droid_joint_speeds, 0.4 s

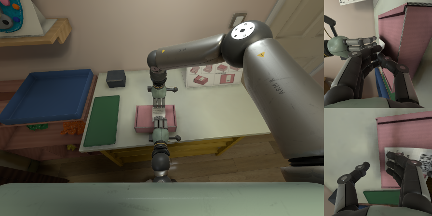R joints 99 -3 -126 72 -56 14 -14, 595 16 106, 9 0 -100, -100 -2 -9, 40, tips 0 -29 145, 23 28 147, 0 28 147, -23 28 147. L joints -7 8 -65 107 69 -14 -15, 466 11 107, 97 3 -24, -25 11 -96, 0, tips 0 7 144, 23 -1 144, 0 -7 146, -23 -2 146. Torso joints 794. Base. Head 0 55. Camera 126 1 709, 57 0 -82, 0 -100 0

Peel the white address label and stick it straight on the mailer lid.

[-0.10, -0.04, -0.04, -0.08, 0.04, -0.04, -0.02, 0.68, 0.000, 0.000, 0.000, 0.000, 0.000, 0.000, 0.000, 0.000, 0.000, 0.000, 0.000, 0.000, 0.00, 0.00, 0.00, 0.00, 0.00, 0.00, 0.00, 1.00, 0.000, 0.000, 0.000, 0.000, 0.000, 0.000, 0.000, 0.000, 0.000, 0.000, 0.000, 0.000, 0.000, 0.000, 0.000, 0.000, 0.00, 0.00]
